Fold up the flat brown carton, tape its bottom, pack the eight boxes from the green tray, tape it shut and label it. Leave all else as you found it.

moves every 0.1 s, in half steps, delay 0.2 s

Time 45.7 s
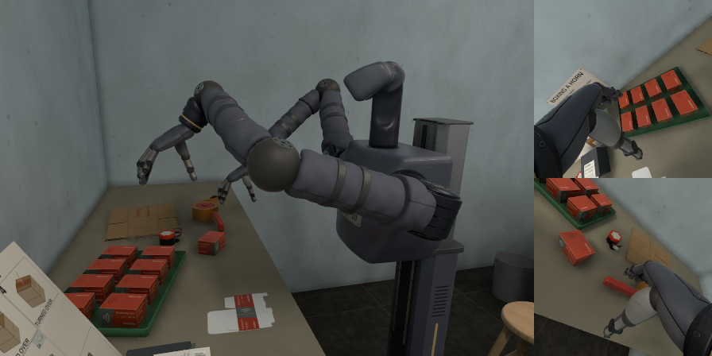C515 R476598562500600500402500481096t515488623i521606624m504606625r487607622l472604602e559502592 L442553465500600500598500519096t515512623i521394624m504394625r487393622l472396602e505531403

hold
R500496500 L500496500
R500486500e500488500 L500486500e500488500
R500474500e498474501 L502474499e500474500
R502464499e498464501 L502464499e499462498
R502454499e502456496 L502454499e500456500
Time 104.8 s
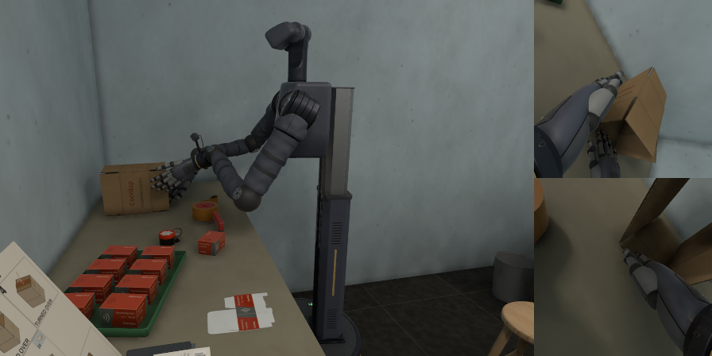C515 R411626642514599509419517443028t555604574i527644597m508650605r482645598l460623585e484567705 L400580607426515565552451570028t555396574i527359600m504346602r482355598l460377585e486586530

R552450569458524488500m496506494 L481512507
R534454566445530486500m495509491 L480514505498502504500
R508460560433538484500m496508492 L479516503498504504500
R488466555424544482500 L478518501496504505500e503504510
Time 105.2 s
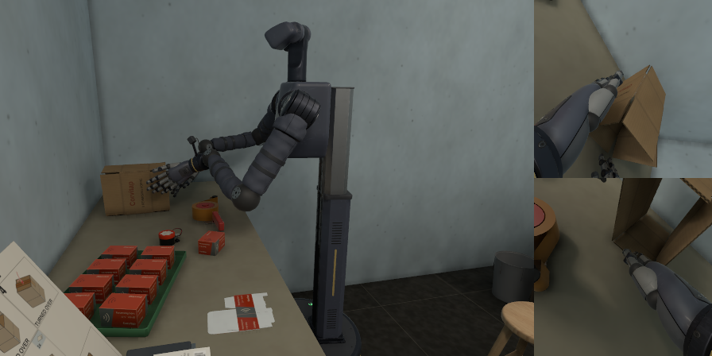C515 R422615654521596481413510452027t555604574i527644597m507648608r482645598l460623585e500556721 L396583608426513566555454570028t555396574i527359600m504346602r482355598l460377585e485586530

R480470553421546484500 L479516503496502505500e506508515
R465474532421546484500 L480516505498502504500e503504512
R440476496421546484500 L480514505498504504500
R415478462424544484500 L476516502498504504500
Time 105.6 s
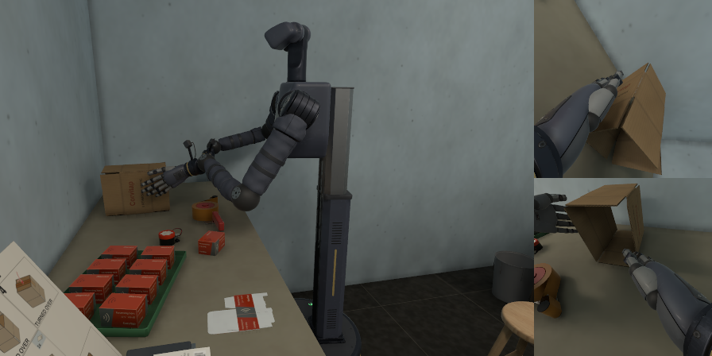C515 R419607663516567427402501480030t555604574i527644597m505653602r482645598l460623585e510559722 L391586609428512568558458570028t555396574i527359600m504346602r482355598l460377585e485586532

R404480443426542485500 L475516501498504504500e500500512
R399482434441536486500 L478516501498502504500e505504516
R397486431463522492500 L482516506498502504500e503504517
R396488429479512496500 L480514505498504504500e499500514
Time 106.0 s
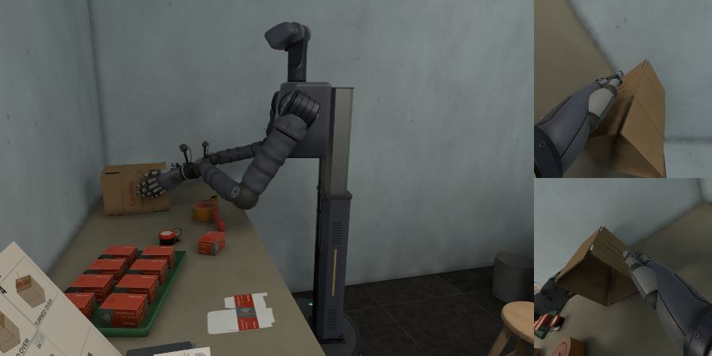C515 R399600654492515401401510509030t555604574i527644597m505653602r482645598l460623585e503577705 L386590610430512570562461568028t555396574i527359600m504346602r482355598l460377585e485586535

R395490427489508497500 L477514504496504505500e494496510
R419494441495506499500 L482512501498502504500e492496507
R461496469
hold
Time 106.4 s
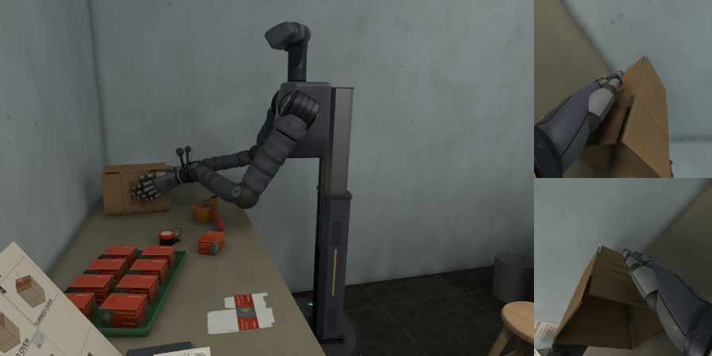C515 R377596639484500401402515516030t555604574i527644597m505653602r482645598l460623585e485580689 L381593611431511571564465568028t555396574i527359600m504346602r482355598l460377585e484586537

L504498502
hold
hold
hold
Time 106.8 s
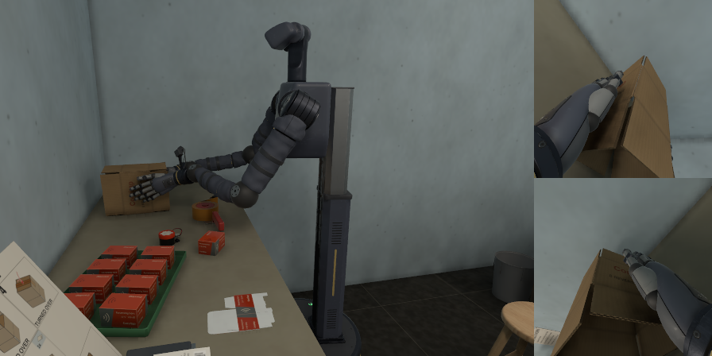C515 R374596637483500401403515517030t555604574i527644597m505653602r482645598l460623585e484580689 L381593612431511571565465568028t555396574i527359600m504346602r482355598l460377585e484586537

R504500500 L502498499
L504496500
hold
hold
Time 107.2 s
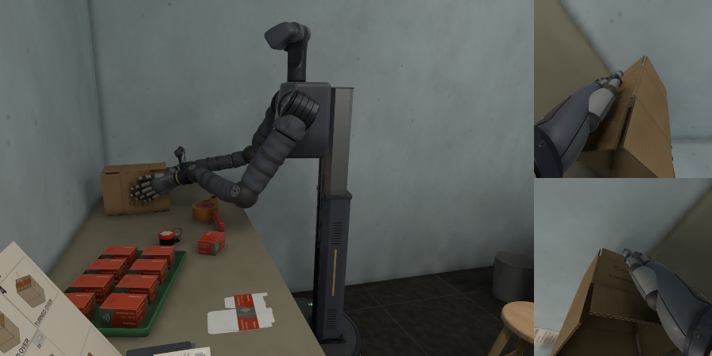C515 R375596637483500401403515517030t555604574i527644597m505653602r482645598l460623585e485580689 L381593611431511571565465568028t555396574i527359600m504346602r482355598l460377585e484586537

hold
hold
R500498500e504512484 L500500500
Re507520468
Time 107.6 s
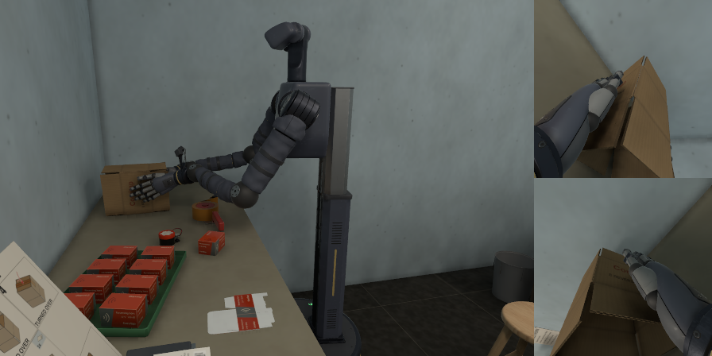C515 R375596637483500401403515517030t555604574i527644597m505653602r482645598l460623585e485580689 L381593611431511571564465568029t555396574i527359600m504346602r482355598l460377585e484586537

Re507522464
Re506520462
R501500495e506518462 L501500502
R512504477500502500500e516518472 L503506512500500504500e510506517
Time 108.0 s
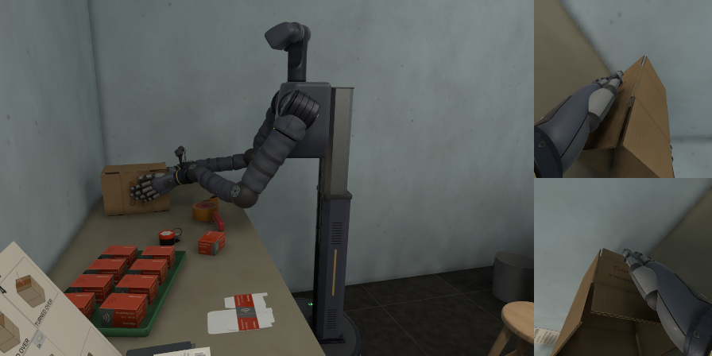C515 R375596637483500401403515517030t555604574i527644597m505653602r482645598l460623585e486584684 L381593611431511571565465568029t555396574i527359600m504346602r482355598l460377585e484586537

R521508460e527518482 L501512522497502506500e512508528
R521504460500502500500 L499508526e503502529
R514500469 L495502526e494494525
R509500472 L493500527e485490522
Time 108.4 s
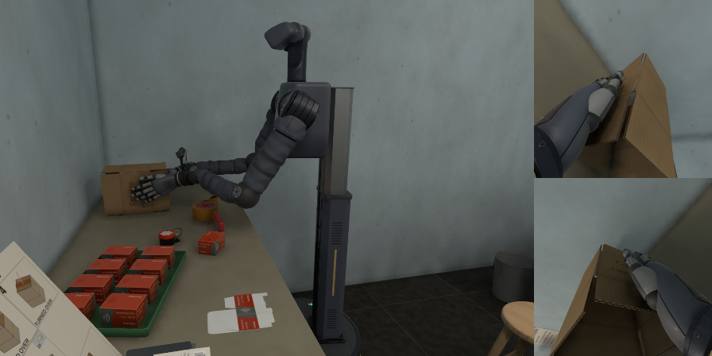C515 R377597631482500402403515518030t555604574i527644597m505653602r482645598l460623585e490589677 L381595615431510572566468568029t555396574i527359600m504346602r482355598l460377585e485587541

R507500473 L493500527t498499501e483488519
R505500481t501500500 L497498518e488492512
R504496486499498498500i500501499 L500494512t499500500i499499498e492496502
R506472487500496493500t499500500 L501472506504502495500t501500500i499499498e485490490
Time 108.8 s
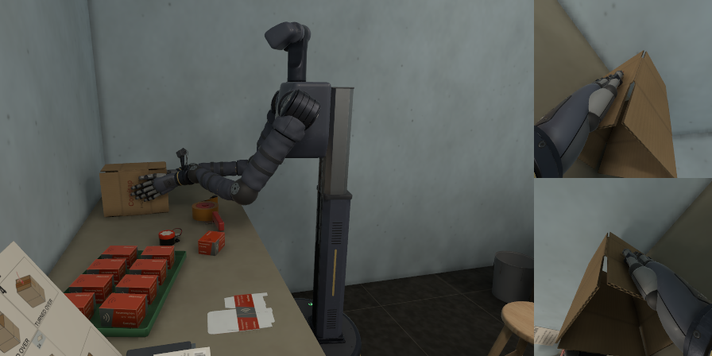C515 R379597627481501402403515519030t555604574i527644597m505654601r482646596l460624584e491589676 L380595619431510571566468568029t556396574i527357598m504346602r482354597l460377584e483585544

R510448485503496489500t499500500i500499501m500498502r500497503l500498503 L505446504507502491500t501500500i499499498l500501502e479486484
R511434484504498486500t499500500m500498503l500497503 L509432504506502487500i499499497m500501501e478484485
R514430485503498485500t501500500i499498502m500497503l500498502e489468557 L509428504507504484500i499499497r500502502l500502503e478484490
R517426481504500479500t502500500i499499500r500497503e488476535 L507424500508508482500i500499497e472478488
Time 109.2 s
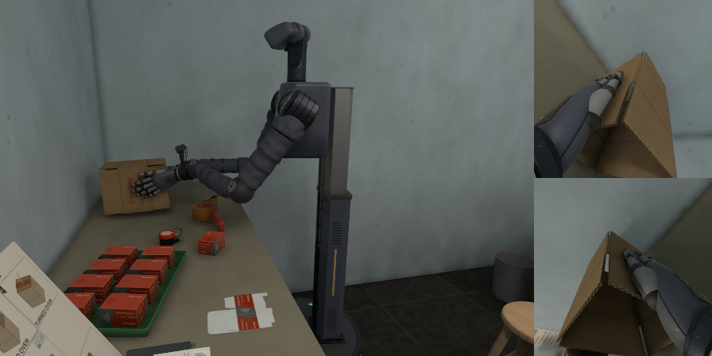C515 R380590626480504402404520520030t555604574i527644596m505655600r482647595l460624583e491585686 L380588618430513571563463569029t556396574i527357598m504346601r482354596l460375583e479583542

R517424478504502472500t501500500m500497503l501497503e485482518 L508424498509510476500t501501500i500499496r501503503l500503504e465470488
R521424476505506465500t499500500i500499501r501497504l501497504e476482510 L507426496510514466500l500504504e453456479
R523428475507514457500t499500500i500500501m500497504l501497504 L508428493511522459500i500500498l500504505e446446478
R520434474507518452500t499500500 L506436494513526455500t500500501i500501501m500501501r500503504l500504505e450446485
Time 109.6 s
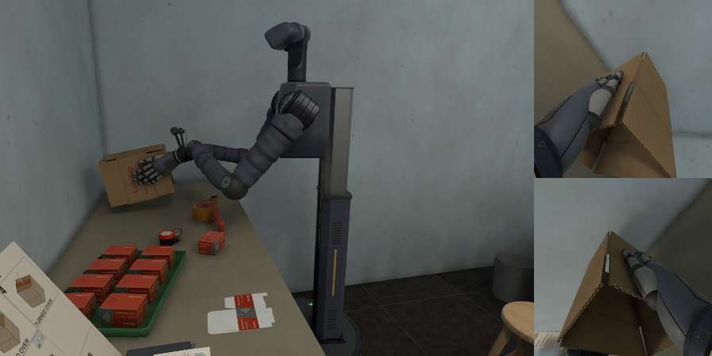C515 R383574624478511403410536525030t557604574i526644596m504654600r482646595l460624584e488581692 L382573617436521574557449565030t555396574i527357597m505346601r483354596l460375583e472576538

R518442476507520452500t499500501i500499502m500497504r500496505l500496504 L505446497513526455500t502501500i500500502r500503504l500504504e455448494
R512460481504514467500i500499501m499497504r500495505 L504462502510520469500t500500501l500505505
R506482487501504486500m499496504r500496504 L502482508506512487500r500504504
Rm499497503r500496504 Lt499499500
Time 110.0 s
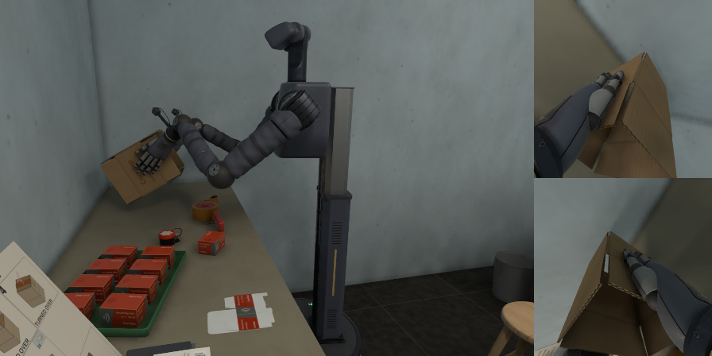C515 R386562621469527409431560541030t555604575i527644597m505654601r483646596l460623584e478575690 L384561614457534584546428553030t556397575i527356596m505347602r482354596l460376583e463566536

Ri500501498 L504496511
Rt501500499m500498503l501497504 Lt500500499m500501501r501504504l500504505
Ri500501497 Lt501500500l501505505
Ri500501497 Lt499500500r501504505l501505505
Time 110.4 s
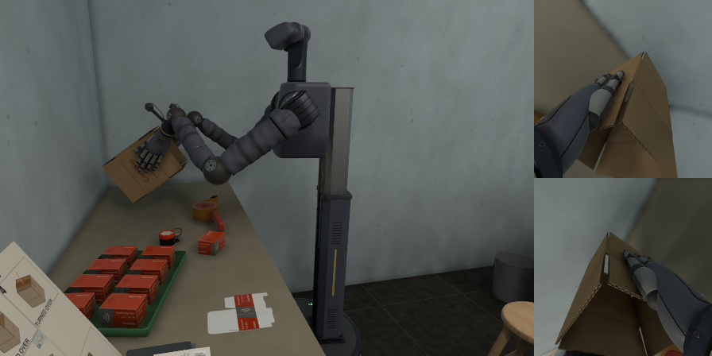C515 R386561622469529410434562543029t554604575i527642599m504653602r482645597l460623585e477575690 L384560614460535585544427551030t557396574i527356597m504347602r482355597l460376584e462565536

R504498486i500501497m500496504
R515490454492510491500i500501496r500496504l500497503 L507488480501516490500l500504505
R529478407489530477500 L511476436499536475500t499500500e480458435
R537468377488542468500m500498502 L515470408500546468500t499499500l500505506e476440419
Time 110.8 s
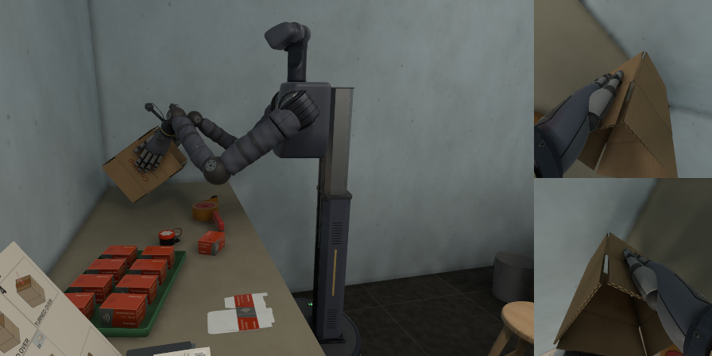C515 R387561621468530410435563544029t555604574i526643598m504653603r482645597l460623585e476575688 L385560613462536585545426551029t555396574i527356597m505347602r483355598l461377585e462564534

R536464368490546467500i500500501r500496505 L516470400499548466500t499499501l500505505e479440436
R532466377488546468500t499500500i500499503m500498502l500496504 L516472409499550466500t500500501m499500501r499504504
R529470388485544467500 L519476422496548465500t501501501m499500500l500505505
R525478400483536463500i501500500e467466369 L517486434493540460500t501500500m500500499e475430489
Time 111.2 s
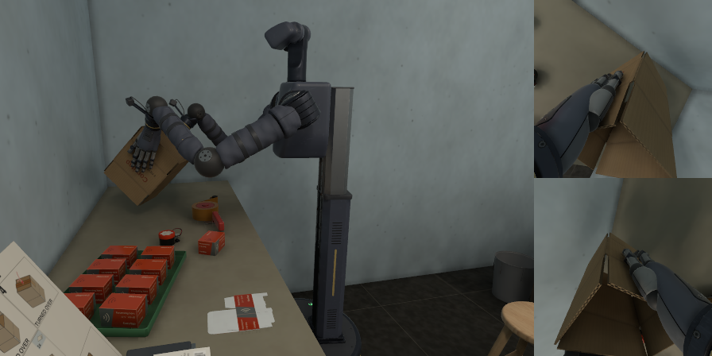C515 R393555598447535422468577556029t555604574i526644596m504653602r482645597l460623584e463574661 L388555591500545589540418541029t554395574i527356597m504347602r483355598l460377585e456550519

R518488408481526460500t499500500i500501499e473458402 L514498441491530457500t501500500m500499498e475420496
R508512426479516464500t500500501e487474443 L510520454488518460500m500499499e480436502
R499540450478506471500r501495506l500495505e507502468 L507544473490506467500r500503504e488460507
R497558474483502482500e520524491 L508560493494500478500t501501500m501499498e496492509
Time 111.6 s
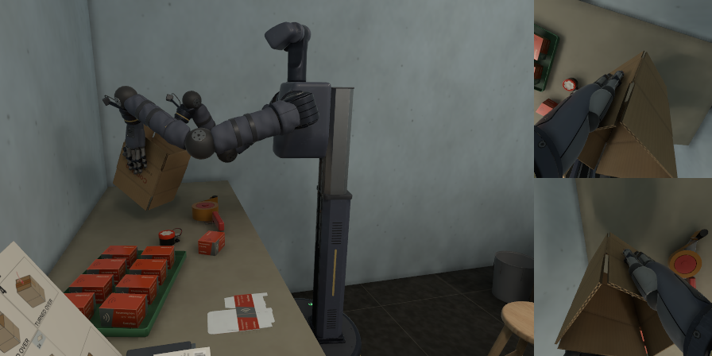C515 R398553580441545433506585552029t554604574i527643597m504654602r482646597l460623584e457567640 L392553574536547581526412540029t556396574i527356597m504347603r482355597l460377585e451534517

R496562486489500493500t501500500r501495505e526530508 L506562506498500489500t500501500m501499498
R497544490r500494506l501495506e518522510 L506546510m500500499r500503503
R497518490r500495505 L507520512t499500500m500499498
Rt501499499 Lm500499498r499503503l499505506
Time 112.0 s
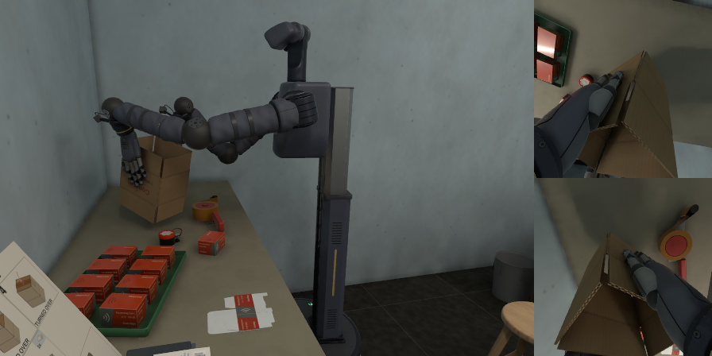C515 R398565576446547430518587545030t555604575i527644597m504653602r482645597l460623584e461571640 L392566571543547577515412545030t555396574i527356597m505346602r483355597l461377585e451534519

R498498492 Lt501500500r499504504
Rt501500500 Lm500499497
Rl500495505 Lt500500501m500499496l499507507
R495500491t498501500m499498502 L504502511t501500500m500498495
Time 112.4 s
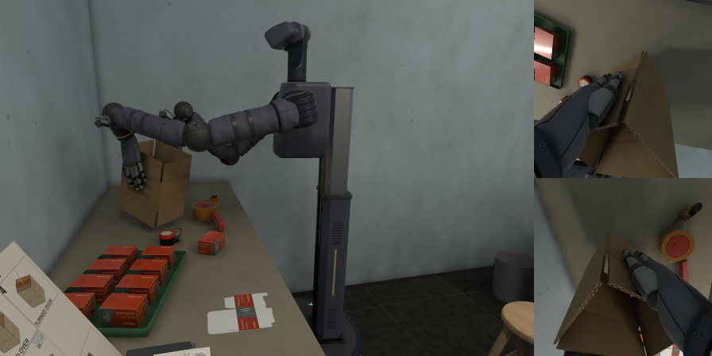C515 R399566575447547430518587545030t556604574i527644597m505653602r483645597l461623585e461572641 L392567570543547577516412546030t554396574i527356597m505347602r483355597l460377585e451535519

R496514493t498500500 L505516513t500500501m500498496
R498530497 L507534517t500501500m500501501l500506505
R498532497t499500500e514518513 L509536516m500501503l500505505
R497524495e511512510 L508528514t500500499m500502504
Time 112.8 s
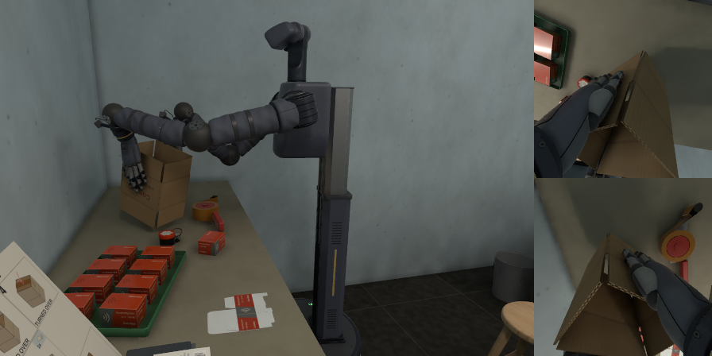C515 R399568576447547430518587545029t555604574i527644597m504653602r482645597l460623585e462572641 L392568570543548577516412546031t556396574i527356597m505345598r482355597l459377585e451535519

R501512497t498501500 L502516508t501500500m500501502
R504504502 L499506498l500505505
R511498515t498501500 L492498486t499499501r500503504
R516492528t496501500m500501500l500497504 L486492476r500503503
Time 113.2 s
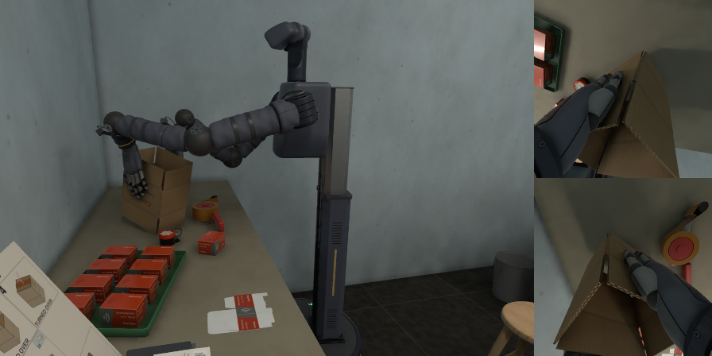C515 R399574577446547430517588545029t553604574i527644597m504652603r482644598l460622586e465576644 L392574571543547577515412545030t555396574i527356597m505346602r482356598l460378586e452538519

R521484541t502500500m500502498r500501499l500501500 L479484464t499500500r500499499l500500501
R525476546t504499500r500503496l500503496 L475476457t501500500r500497497l500496497
R517482529r500504496l500502497 L483482471t501500500r500497497l500496496
R506494510m501499500l500502497 L494492490
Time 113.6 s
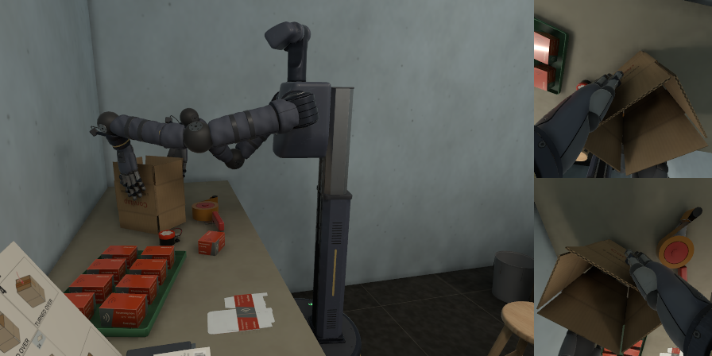C515 R403571583446545429517588544028t553605574i527644597m504653604r482642601l460620589e467578649 L388572564543545578514411544029t554396575i527356597m505347602r482358600l460380589e450532521

Rm501499500 Lr500499499l500498498
Rm500504495
Lt501500500l500498498
hold
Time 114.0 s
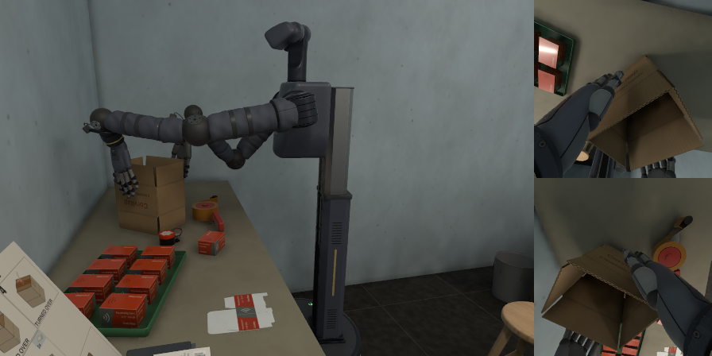C515 R405569586445545429517588543026t555604574i527644597m505648609r482645598l461620589e467578649 L387570562543545578514411544029t555396575i527356597m505347602r482355597l460377585e449531522

R503498501 L503500501t501500500
Rm500499500 L503500501t497499500
Lt498499500
R500498500m500503495 L501498502t499500500
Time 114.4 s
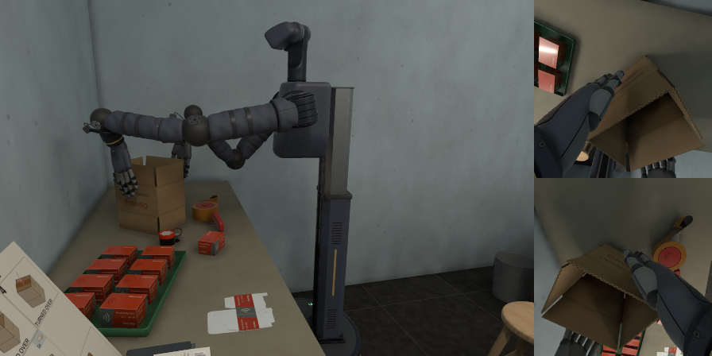C515 R405569586445545429517588543028t555604574i527644597m504651606r482645598l461620589e467578649 L387570562543546578514411544030t556396574i527356597m505347602r482355597l460376585e450531521

Lt501500500
hold
R503482505507492505500 L501482490507504508500
R505444513521476513500e456458524 L504444467520512526500
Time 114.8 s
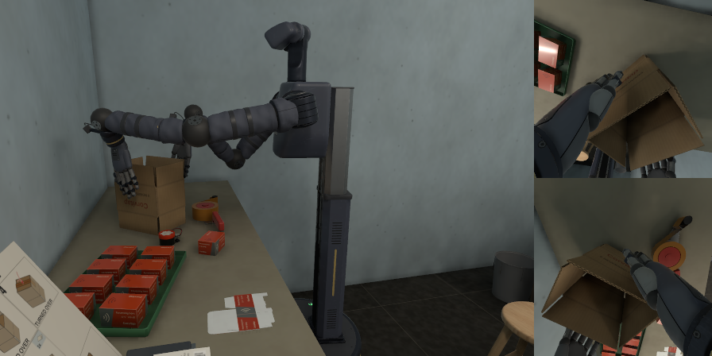C515 R405569586445545429517588543028t555604574i527644597m504650607r482645598l461620589e467578649 L387570562543546578514411544029t555396574i527356597m505347602r482355597l460376585e450531521

R506422518531466517500m500499500e427420554 L515436454526518540500
R505428513529468513500m500503496e426406564 L537470455523520547500
R503442510524472509500e439408554 L553504464520522546500
R501444509523472507500e451408543 L557516467517522548500
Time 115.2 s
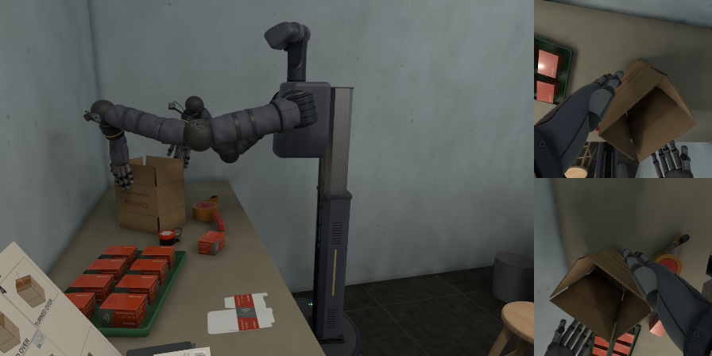C515 R406557589454552428500581559027t555604574i526644597m504648608r482645598l461620589e454564659 L389560555541544580538412529030t556396574i527356597m505347602r482355597l460376585e458538503

R495434507529464506500e453392534 L568520462509526559500
R490424503536454507500e456374524 L585524455500532572500
R478434494540446505500e464362518 L596526451490538578500
R463454484540442502500e475360505 L599526451479544579500
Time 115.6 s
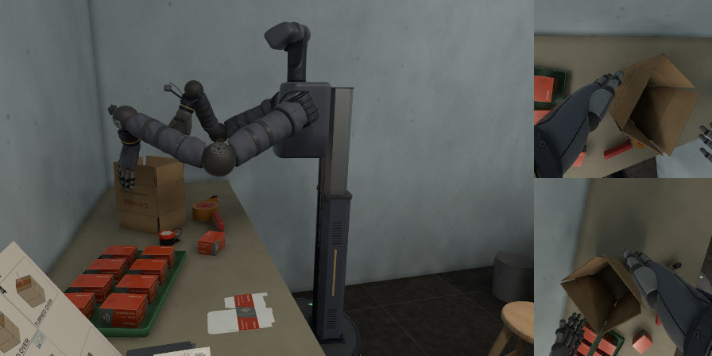C515 R406544591468565431479566572028t555604574i526644597m504650606r482645598l461620589e443540666 L403565547535554576575435512030t556396574i527356597m505347602r482355597l460376585e480551482

R444476479541440499500 L597528455469550574500
R429492474540438497500e493394465 L594530459463554568500
R424508468539438496500e497396444 L590530459460560563500e616424441
R421508465539438496500e501428414 L590530459459566556500
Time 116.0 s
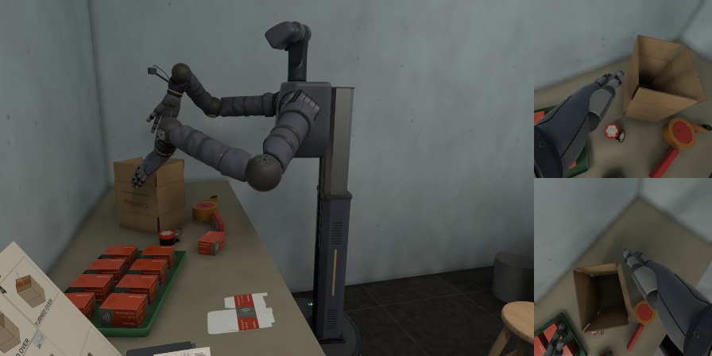C515 R398536587497584447445543572028t555604574i526644597m504650606r482645598l461620589e439513663 L424572535517583553598488486030t556396574i527356597m505347602r482355597l460376585e511547465

R430512464537444497500 L582528461464562546500
R442514469531452498500e508476403 L569524467471556538500
R447514473527456498500e515478403 L560522472473552532500
R464510482518472499500 L537514481482534520500
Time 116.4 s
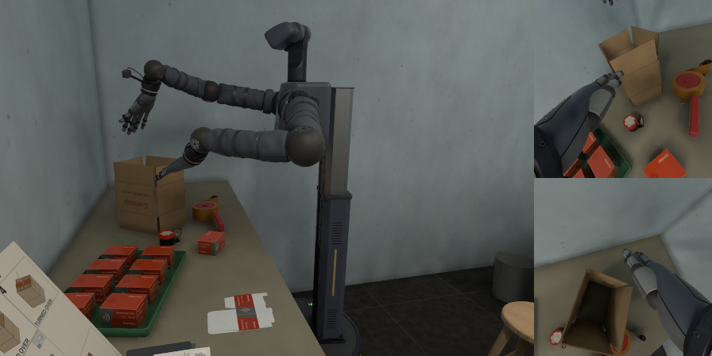C515 R382538582518595476419528551028t555604574i526643597m504650606r482645598l461620589e441501643 L442579525498597523580516442030t556396574i527356597m505347602r482355597l460376585e529521457

R488506491507490500500 L513506490492512507500
hold
hold
hold
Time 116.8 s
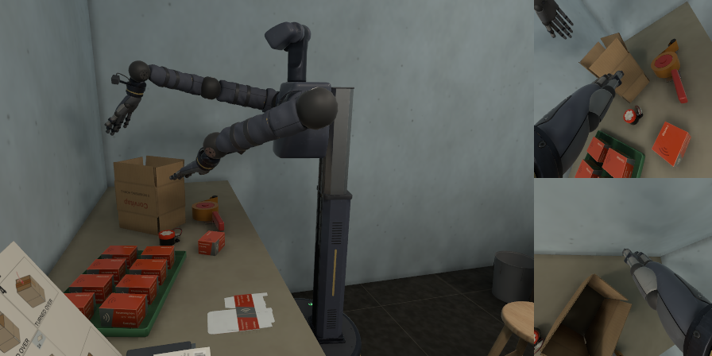C515 R376540579522597490411525539028t555604574i526643597m504650606r482645598l461620589e443500633 L448581522489598513564517426030t556396574i527356597m505347602r482355597l460376585e530510457

hold
hold
R502502499
hold
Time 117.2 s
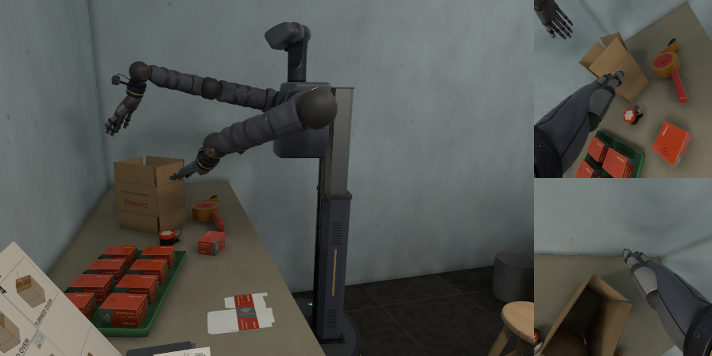C515 R376540579522597490411524539028t555604574i526643597m504650606r482645598l461620589e442500633 L448581522489599513565517426030t556396574i527356597m505347602r482355597l460376585e530510457

hold
hold
R500500500t509495502i500499502m500504495
Rt528470514i498495505m500499499r501498501
Rt526436530i496492506m500487505r502497502l502503496
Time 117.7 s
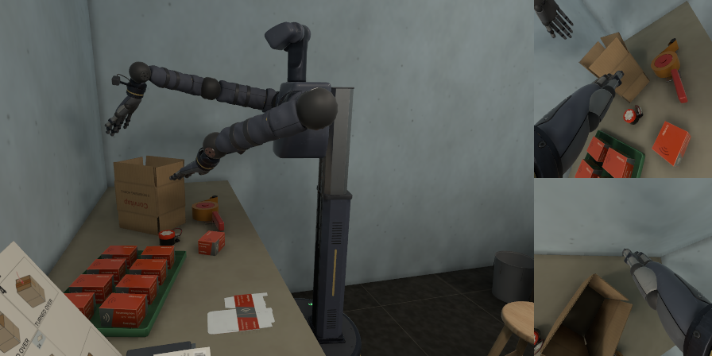C515 R377540579522597490411524539029t557603575i526644597m504650606r482645598l461620589e442500633 L448581522489599513565517426030t556396574i527356597m505347602r482355597l460376585e531510457

Rt496408538i495490507m500483502r504491505l505504496
Rt452400524i497492505m500481501r504491504l507504495
Rt438425505m500494496l506504496
Rt455460493m500499497r501496501
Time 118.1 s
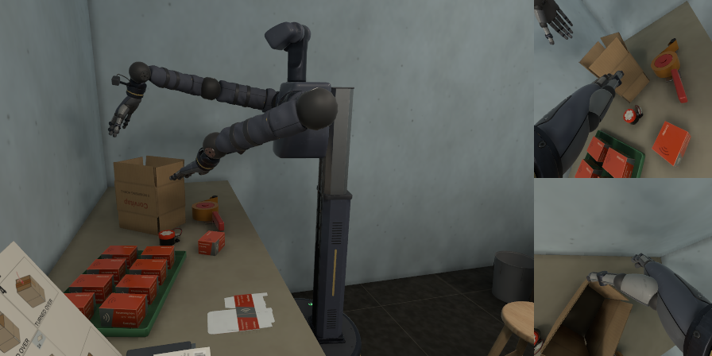C515 R377540579522597490411524539096t564508616i522632606m504631611r486636603l466623586e442500633 L448581522489599513565517426030t556396574i527356597m505347602r482355597l460376585e531510457

Rt478480490r500497501
hold
R500502500t495500499i500495504m500496504r500495504l502497504 L500500507
R503520498t498510507i500488509m500489509r500489509l503492510 L496502537500498500500
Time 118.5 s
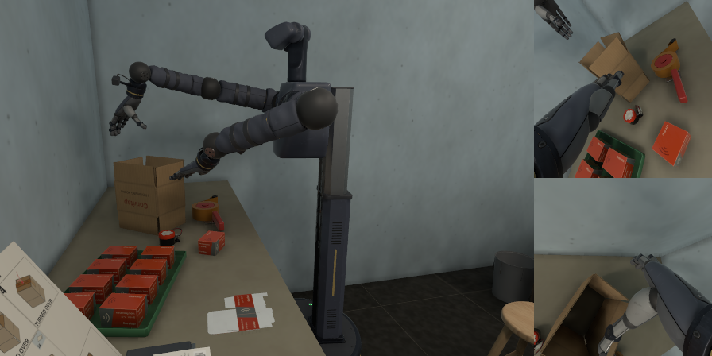C515 R377540579522597490411524539096t518465608i521630607m504630608r487631604l469625583e442500633 L448581522489599513565517426030t556396574i527356597m505347602r482355597l460376585e531510457

R510540497t499508506i500496503m500498501r500494505l502496505 L490504566500494500500
R510548497t500499500i500498502m500498502l500500501 L484504576501492502500
R509548495t500499500i500497503m500496504r500497502l500497502 L483502577501492502500
R509548495t499500500m500496504 L484502579501492502500
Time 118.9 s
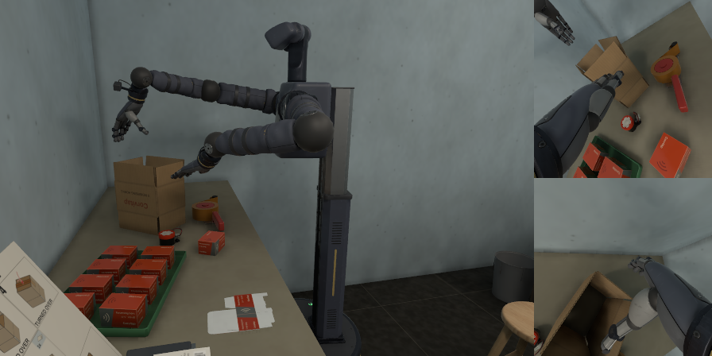C515 R378547578522597490411524539096t515472613i521623612m504625612r487623611l471620589e441504636 L446582534489598513567518428030t556396574i527356597m505347602r482355597l460376585e527531458

R510548497t500503502m500496503 L483500575499492503500
R508550498t500504502i500498501m500499500r500499501 L486496548498494501500
R508552498t500510505i500493503m500495502 L491494519
R508552498t500501500i500499500m500499500e497520506 L493496504
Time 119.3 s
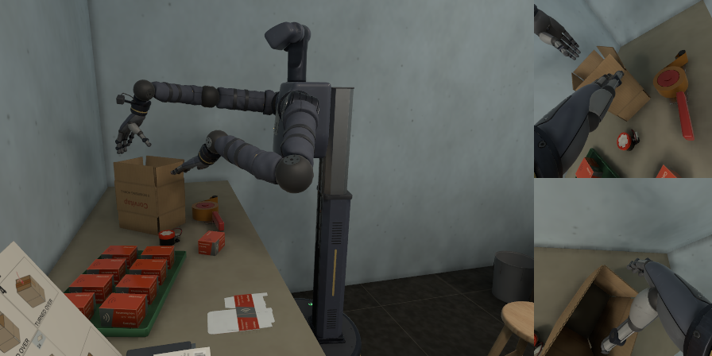C515 R380558577522597490411524539096t515473615i521619616m504620617r487620613l472614595e440510637 L442582548487598512571518432030t556396574i527356597m505347602r482355597l460376585e517553466

R511548496t500499499i500502499 L490496503
R522526490 L478492510
R535506484t500499500 L463492517
R539498484 L457496521
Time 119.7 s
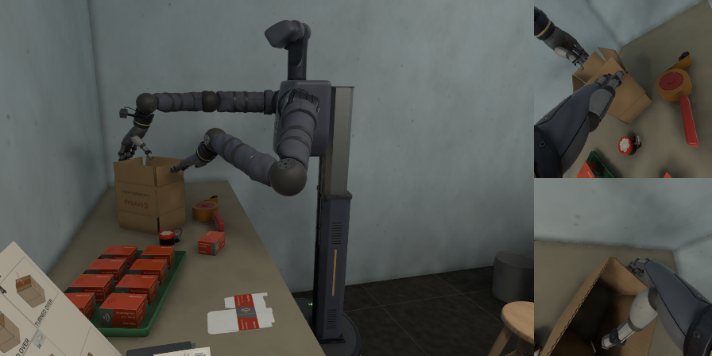C515 R383568576522597490411524539096t515475615i521619616m504619617r487620613l472614595e440514639 L439581550487598512571518432030t556396574i527356597m505347602r482355597l460376585e514555469

R541504483500500496500 L457506521
R540510481496500489500i499497502 L459518517m497498498
R538516482493500483500i499496502m499496502 L461526516
R530524485492498482500 L466534513m496497497
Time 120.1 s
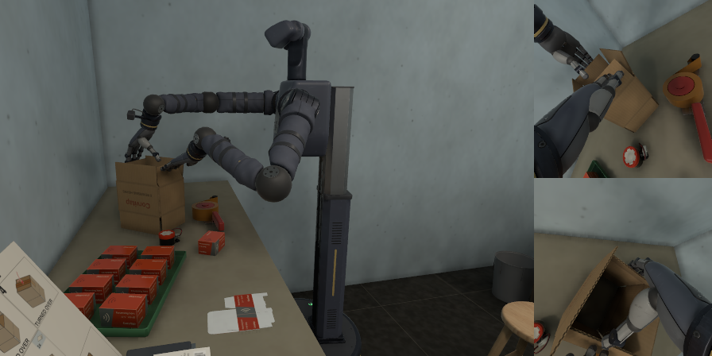C515 R391568572525596489412527539096t515475616i521622615m504623616r487621613l472614595e440515640 L430582554487598513571518431029t556396574i527356597m507348604r482355597l460376585e505560475

R522530490492498482500i500495502m500494503r500498501 L476538510m496498497
R515532494493500481500i500495502 L484538505m496498497
R507532496492500482500i500498501m500492503 L490532503m496501500r500499499
R502524496494500485500i500501500r500501500 L496522500m497501500r500501500
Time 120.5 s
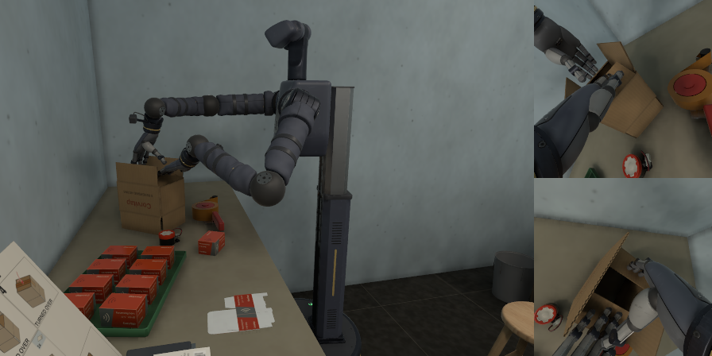C515 R396573570536592484416539537096t515475616i521617617m504624616r487619614l472614595e440519639 L425589556487598513570519432030t556396574i527356597m505345600r482355597l460376585e503565479

R500514500496500489500i500502499m500494503 L497514499m497500499r501500500
Lm498501500r500501500
R500500500499500498500m500499501 L499500498m498500498
R500486500502500508500r500499500e497482506 L504484495m498501500
